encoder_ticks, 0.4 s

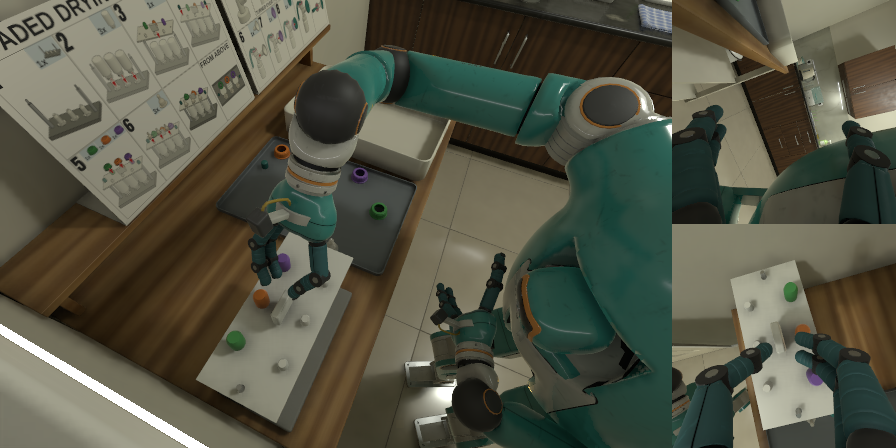R joints 84 56 -41 110 -97 84 -70, 512 -76 218, 28 39 -87, 76 -65 -5, 24, tips 0 -21 145, 12 20 146, -12 20 146. L joints 2 -1 -31 121 72 -83 88, 159 -140 45, -31 -94 -12, -40 1 92, 126, tips 0 75 145, 12 -74 147, -12 -74 147. Torso joints 451. Base. Camera 472 116 630, -8 -56 -82, -100 8 4
3001,2681,1579,3295,947,3007,1254,24,0,-21,145,12,20,146,-12,20,146,2071,2040,1691,3420,2862,1108,3045,126,0,75,145,12,-74,147,-12,-74,147,451,0,0,2048

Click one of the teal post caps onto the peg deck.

3004,2720,1597,3316,958,3045,1441,26,0,-22,145,12,21,146,-12,21,146,2071,2040,1691,3420,2862,1108,3045,126,0,75,145,12,-74,147,-12,-74,147,451,0,0,2048
